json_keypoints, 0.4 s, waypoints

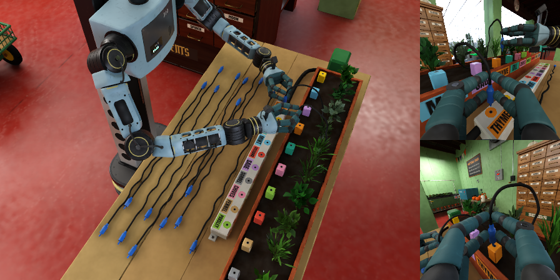R 641 -27 197, 70 72 1, 72 -69 -8, 2, tips 19 -8 132, 19 10 132, -19 16 130, -19 -8 131. L 565 128 105, 70 -71 2, -71 -70 -4, 2, tips 18 8 132, 19 -10 132, -19 -11 130, -19 13 130. Base. Camera 753 -911 1202, -26 53 -81, 90 43 0
{"right": {"points": [557.1, -113.6, 195.8, 632.7, -19.7, 198.3, 648.6, -35.2, 196.5], "thumb": [18.5, -8.3, 132.0], "index": [18.6, 10.2, 131.9], "middle": [-18.6, 15.8, 130.3], "ring": [-18.6, -8.1, 130.8]}, "left": {"points": [480.8, 214.0, 102.7, 557.1, 120.7, 104.7, 572.8, 136.2, 105.6], "thumb": [18.4, 8.0, 131.9], "index": [18.6, -10.3, 132.1], "middle": [-18.6, -11.3, 130.0], "ring": [-18.6, 12.6, 129.9]}, "base": [0.0, 0.0, 0.000]}

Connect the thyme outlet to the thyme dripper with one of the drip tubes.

{"right": {"points": [570.4, -96.4, 184.0, 648.0, -4.5, 187.5, 662.2, -18.5, 185.9], "thumb": [18.6, 8.1, 124.2], "index": [18.6, -13.2, 120.2], "middle": [-18.6, -2.5, 122.6], "ring": [-18.6, 10.9, 121.3]}, "left": {"points": [484.0, 208.9, 93.0, 561.8, 117.1, 96.3, 575.9, 131.3, 97.2], "thumb": [18.4, -7.6, 124.8], "index": [18.6, 12.7, 120.9], "middle": [-18.6, 4.9, 122.4], "ring": [-18.6, -3.1, 123.2]}, "base": [0.2, 0.0, 0.000]}
